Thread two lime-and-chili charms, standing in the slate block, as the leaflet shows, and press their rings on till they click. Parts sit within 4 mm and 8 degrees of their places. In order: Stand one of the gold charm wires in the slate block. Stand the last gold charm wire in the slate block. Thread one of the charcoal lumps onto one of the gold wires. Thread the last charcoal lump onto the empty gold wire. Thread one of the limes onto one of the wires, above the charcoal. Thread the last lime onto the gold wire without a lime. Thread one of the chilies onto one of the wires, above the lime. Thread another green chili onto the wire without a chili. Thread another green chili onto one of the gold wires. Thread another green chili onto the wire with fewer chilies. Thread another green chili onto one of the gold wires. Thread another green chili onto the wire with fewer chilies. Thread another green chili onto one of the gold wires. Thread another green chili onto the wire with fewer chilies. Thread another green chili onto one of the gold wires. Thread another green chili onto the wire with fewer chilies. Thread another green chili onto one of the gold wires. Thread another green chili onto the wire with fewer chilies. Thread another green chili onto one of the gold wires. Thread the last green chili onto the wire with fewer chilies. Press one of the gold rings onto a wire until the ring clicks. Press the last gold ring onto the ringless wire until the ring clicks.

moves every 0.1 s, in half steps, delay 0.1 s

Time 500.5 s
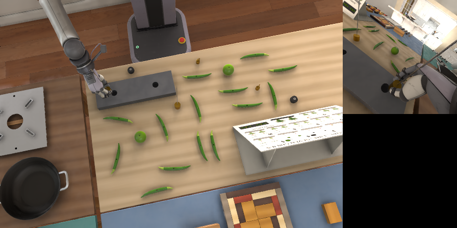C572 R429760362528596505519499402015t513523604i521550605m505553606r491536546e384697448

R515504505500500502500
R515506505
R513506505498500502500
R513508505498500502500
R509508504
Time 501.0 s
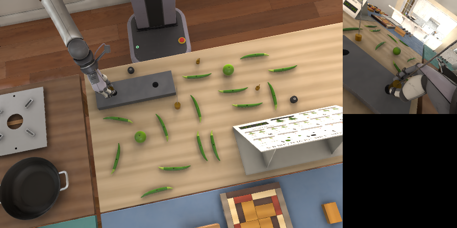C572 R432762362527596504519499402015t513523604i521550605m505553606r491536546e385696447

R507512504
R504512503
R504514503
R502512502
R502512502
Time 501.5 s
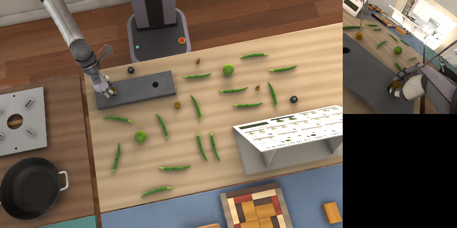C572 R432765362527596504519499402015t513523604i521550605m505553606r491536546e385697447

R502512502
R502510502
R502510502
R502508502
R502508502
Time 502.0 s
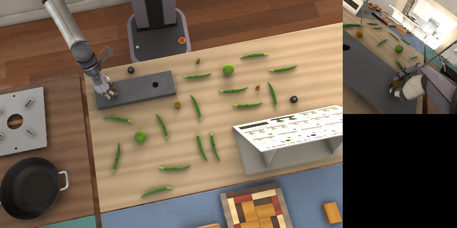C572 R432767362527596504519499402015t513523604i521550605m505553606r491536546e386698446

R502506502
R502506502
hold
hold
R500500502t501520493m500489495
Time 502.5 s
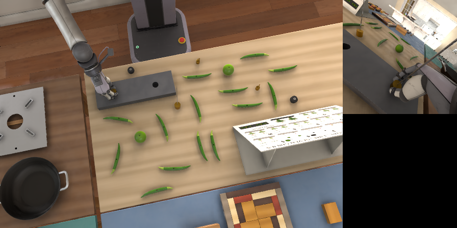C572 R432768362527596503519498402015t514523604i521550605m505552605r491536546e386698446

R500496502t500509498i499496499m500495498
Rt500499500i500501500m500501500
Rt500499500i500502500m499502500
R502496502t500498500i500503500m500503500
Rt500497500i500504500m500504500
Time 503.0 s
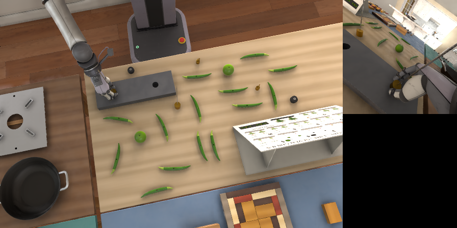C572 R432768362527596504519499402020t513520605i521552605m505555605r491536546e386698446

Rt500492500i500511500m500509500r500499503
Rt500495500r500499504
Ri499507500r500499504
Rt499500500r500499505
R498494500t499496500i499505500m500504500r500499505
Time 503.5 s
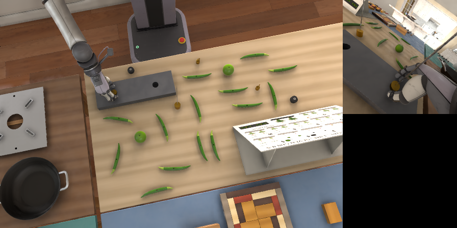C572 R432768362527596504519499402036t513515605i520563605m505564605r492534551e386698446

R482480498t499489500i500511500m500511500
R464456495t500490500
R451422492r500500501
R451392492500498500500e475482526
R462368495500494500500e482474521
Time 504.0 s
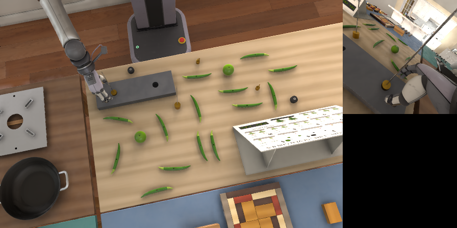C572 R426758361527596504519499402057t513505605i520574605m505574605r492534555e383696449

R476352497500490500500e491468515
R490344500500486500500e500464510
R496342501500484500500
R500344502500484500500
R498354502502486500500
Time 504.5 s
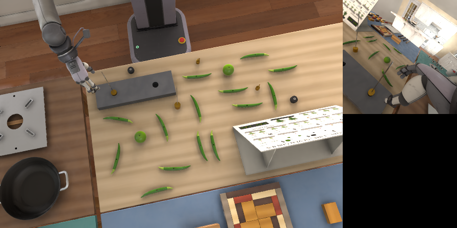C572 R422726360527596506529498404057t513504605i520574605m505575605r492534555e383689451

R498376502
R498404502500494500500
R498440502
hold
R500488500
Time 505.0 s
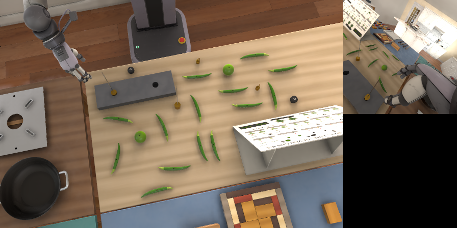C572 R421711360526596508532499405057t513504605i520574605m505575605r492534555e387683450

hold
hold
hold
B501501500
B505506501
B511515502
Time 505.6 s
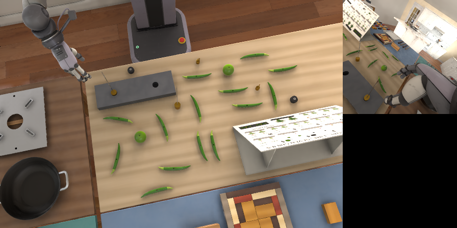C572 R422711360527596507532499405057t513504605i520574605m505575605r492534555e388683449

B518525502
B524533503
B530540504
B535547505
R502500500 B538551506
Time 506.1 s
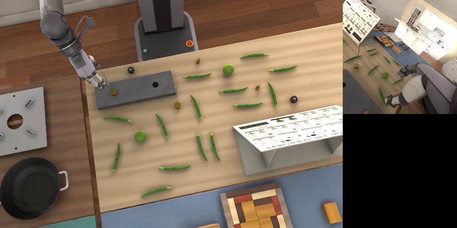C572 R441711350526596508533498406057t513504605i520574605m505575605r492534555e409683438

B539554506
B540554506
B540554506
B537551506
B534546505
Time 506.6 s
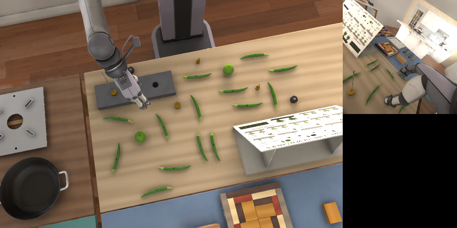C572 R476711333526596508535499406057t513504605i520574605m505575605r492534555e442683420

B530540504
B524533503
B518524503
R499496506500500500500 B511515502
hold
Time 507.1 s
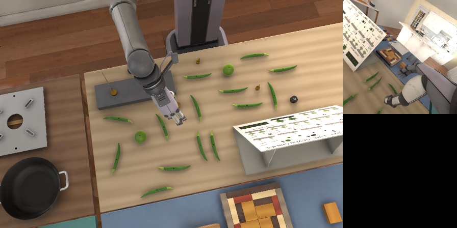C572 R500711322526596509536499407057t513504605i520574605m505575605r492534555e460683411

hold
R497498504
hold
hold
hold
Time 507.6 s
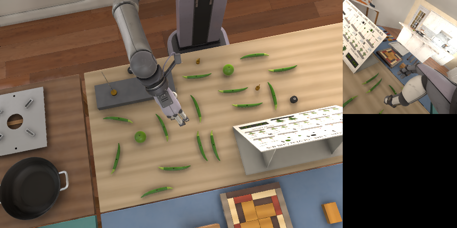C572 R499711322526596509536499407057t513504605i520574605m505575605r492534555e460683410

hold
R499500504
R491518504500498500500
R481540504500494500500
R467574510500486500500
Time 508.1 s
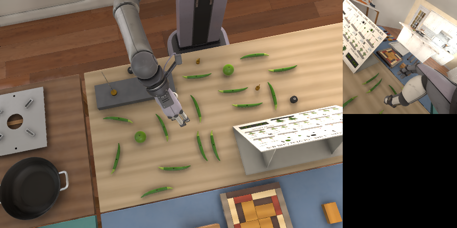C572 R498713322526596509537499407057t513504605i520574605m505575605r492534555e459684411

R458600516500474500500
R449622518502464500500
R448630516502454498500
R446634514502450498500
R448636514500448498500
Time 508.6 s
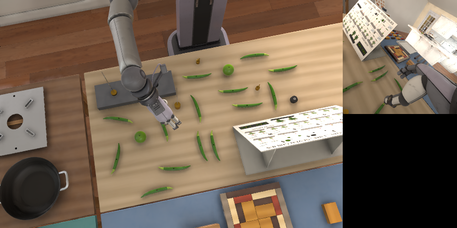C572 R489733325524596515555500417057t513504605i520574605m505575605r492534555e456695409

R460636525500452500500
R475630534500458500500
R496606542500472500500
R509578545500484500500e472532517
R513544535500492500500e471518521
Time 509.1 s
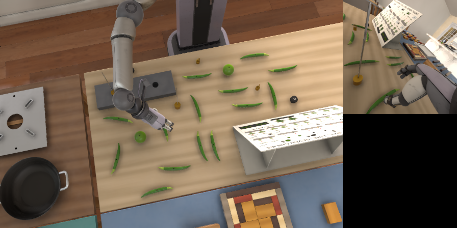C572 R483758330519596522576500435057t513504605i520574605m505575605r492534555e457707407

hold
R506504509
hold
hold
hold
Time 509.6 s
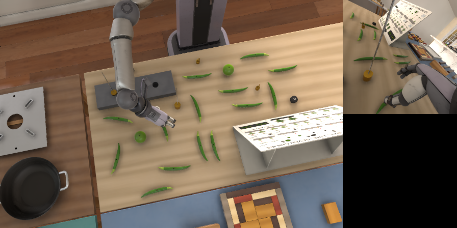C572 R484763334518596523578500437057t513504605i520574605m505575605r492534555e455708409

hold
R513500515t500504500i500495500m500495500
R526506532
R539512549t500504500i500495500m500495500
R549518561t500504500i500495500m500495500
R551524563t500504500i500495500m500495500
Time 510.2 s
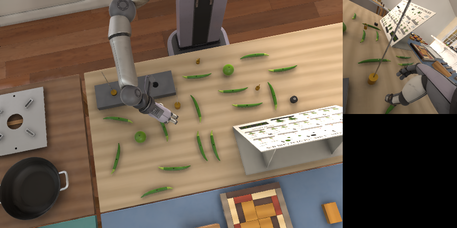C572 R490765341518596523578500437045t513509605i520567605m505568605r492534555e450707413

R548532558t500504500i500495500m500495500
R538534546t500504500i500495500m500495500
R528534534t500504500i500495500m500495500
R516528520t500504500i500495500m500495500
R508520510t500504500i500495500m500495500
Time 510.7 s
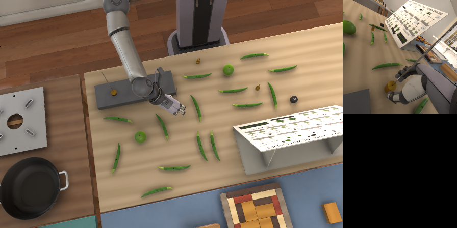C572 R496771348518596523578500437033t513515605i520560605m505560605r492534555e446707418

R505512505t500505500i500495500m500495500
Rt500505500i500495500m500495500
Rt500505500i500495500m500495500
Rt500503500i500495500m500495500
Rt499500500i500494500m500495500
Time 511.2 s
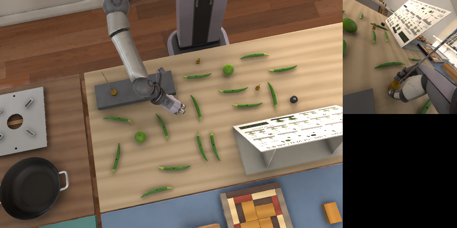C572 R496773348519596523578500437020t513520605i520553606m505553606r492534555e446708417

Rt500502500i500499500m500499500
Rt501512497i499496498m500497498r500500499
Rt502521494i498493497m500493496r500500497
Rt502525491i498490496m500490495
Rt502523492i498489496r500500498
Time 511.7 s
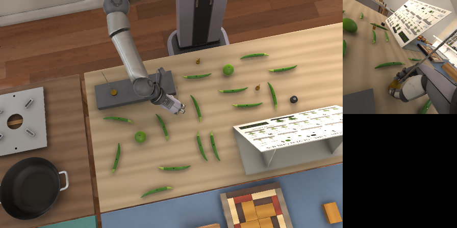C572 R496773348519596523578500437017t513522604i520551605m505552605r492534553e446708417

Rt502523492i498488496m499489495r500500498
Rr500500498
R500496500r500500498
R498482502
R493466503500502500500r500500498
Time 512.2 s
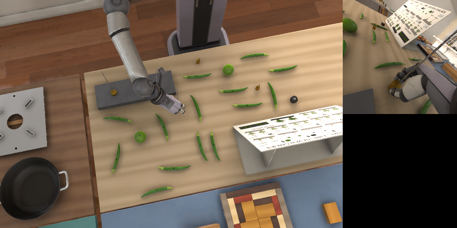C572 R496772348519596523578500437016t513523604i520551605m504552605r492534550e446708418

R478446508500512500500
R458434514500526500500t500516496i499491497m501492497r500501498
R435434528500544500500t500517495
R420442541500560500500t501519494i498490496m500490496r500501499
R415458559500572500500t502522493i498489496m499489495r500501499
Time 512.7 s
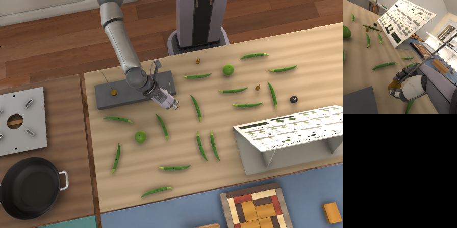C572 R487761351522596519564500423017t512522604i520551605m505552605r492535548e438705428

R417472569500576500500t503523492m499488495
R426486577500570500500i498489496r500501499
R433494579500560500500e470550631
R446500569500542500500
R457502555500526500500
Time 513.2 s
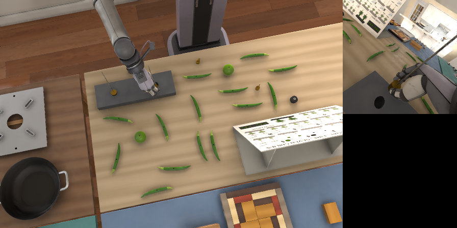C572 R471759366528596507523500403016t512523604i520551605m504552605r492536547e429713454

R473500535
hold
hold
hold
hold
hold
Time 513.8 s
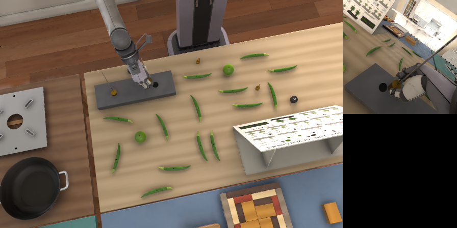C572 R469759369529596506520500402016t512523604i520551605m504552605r492536547e429715461

hold
hold
hold
hold
hold
R502500498
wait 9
R504498501
R508502502
R512504502
R514506503500500502500
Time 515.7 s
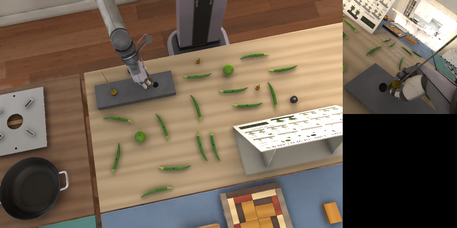C572 R469759369529596506520500402016t512523604i520551605m504552605r492536547e429715460

R516506503
R516506503
R516506503498500502500
R516506503
R516506503
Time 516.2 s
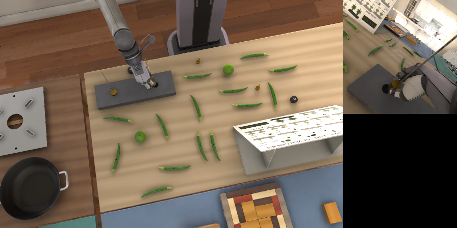C572 R472761370528596505520500402016t512523604i520551605m504552605r492536547e429715460

R514508503
R512508502500500502500
R508510502
R506512501
R504514501
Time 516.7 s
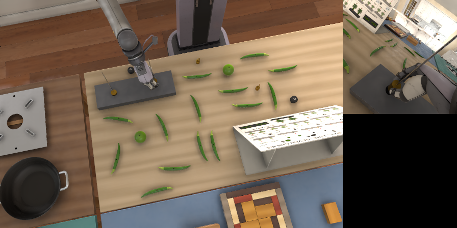C572 R474763370527596504519499402016t512523604i520551605m504552605r492536547e429715460

R502514500
R502514500
R502514500
R502512500t504523492i498488495m500488494
R502510500
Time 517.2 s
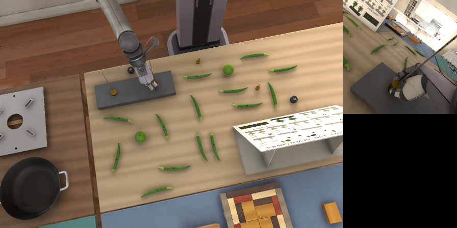C572 R474766370527596505519499402016t512523604i520551605m504552605r492536547e429715459

R502510500
R502508500
R502508500
R502508500
hold
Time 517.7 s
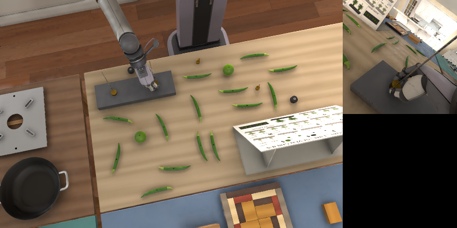C572 R474768370527596504519499402016t514522604i520550605m504551605r492536547e429715459

hold
hold
R502500500t501516496i498493498m500493498
R502496500t500504499i500498499m500498499
Rt500499500i500501500m500501500
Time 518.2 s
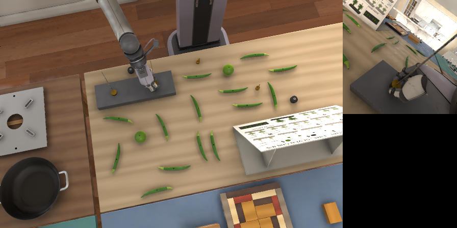C572 R474768370527596504519499402017t514522605i520551605m504551605r492536547e429715459

R502496500t500498500i500502500m500503500
Rt500498500i500503500m500504500
Rt500496499i500507500m500507500r500500501
Rt499495499i500510500m500509500r500499504
Rt499496500m501507501r500499504
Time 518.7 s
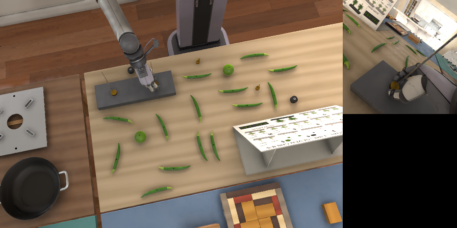C572 R474768370527596504519499402027t514517604i521557605m504557604r492536547e429715459

Rt499499500r500499505
R498494500t499496500i500506500m501506500r500499504
R482480496t500492500i500510500m500510500r500499504
R468460487t500492500m500509500
R457434469
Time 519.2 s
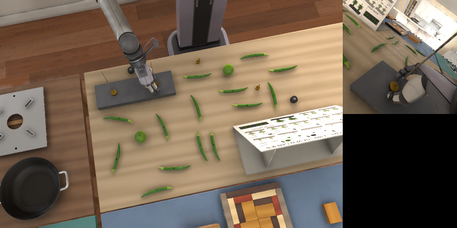C572 R473766370527596504519499402047t513510604i521570605m505569605r492534554e429715460

R457412449
R471396431
R488388416
R506386407
R519388404
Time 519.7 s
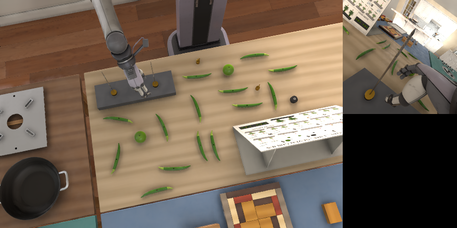C572 R466746356527596505520499402053t513506604i520572605m505573605r492534555e430710449

R536392403
R555398407
R580412416
R602430429
R624458449
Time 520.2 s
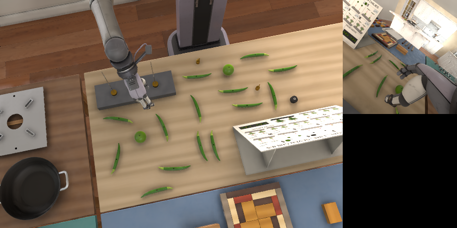C572 R477728339527596505520500402053t513506604i520572605m505573605r492534555e438698429

R638482470e544474442
R644506492
R646522507
R646532517
R644538523
